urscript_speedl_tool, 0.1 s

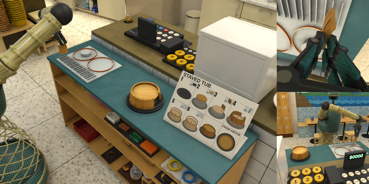R -560 905 1731, 33 94 9, -55 12 83, 10. Camera 1052, 0 62 78, 100 0 0

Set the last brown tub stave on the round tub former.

speedl(in_tool([-0.115, -0.196, -0.056, 0.50, 0.18, 1.50]), a=5)
rq_move(255)
